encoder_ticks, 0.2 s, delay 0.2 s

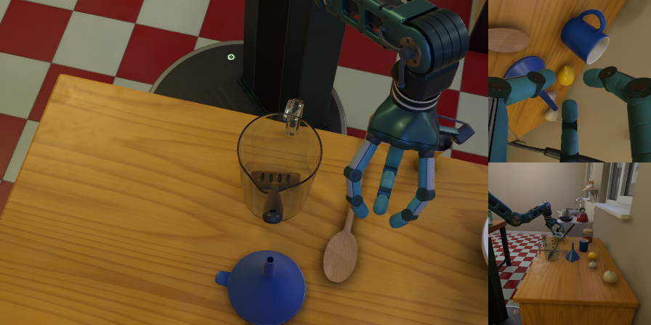R joints -92 39 73 -8 -105 49, 157 585 162, 57 51 -64, 49 41 77, 35, tips 0 -26 152, 22 13 152, -22 13 152. Torso joints 799. Camera 543 842 1132, -25 -38 -89, -85 52 2
997,2488,2881,1961,856,2606,35,0,-26,152,22,13,152,-22,13,152,799

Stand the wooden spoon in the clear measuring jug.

1007,2509,2838,2056,909,2800,35,0,-26,152,22,12,152,-22,12,152,799
